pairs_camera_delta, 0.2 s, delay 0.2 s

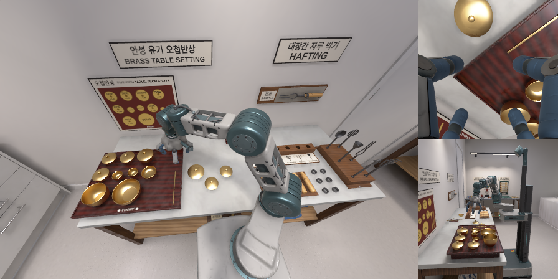R -170 60 716, -11 54 84, -98 7 -17, 95, tips 0 -57 158, 57 0 157, 0 57 157, -57 0 157. Base. Camera 781, 0 -69 -72

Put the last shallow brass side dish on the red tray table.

position x=+96 y=-26 z=+38 rotation rx=-2.4 ry=+6.0 rz=+5.8 thumb thumb_x=+0 thumb_y=+0 thumb_z=+0 index index_x=+1 index_y=+0 index_z=+0 middle middle_x=+0 middle_y=+0 middle_z=+0 ring ring_x=-1 ring_y=+0 ring_z=+0
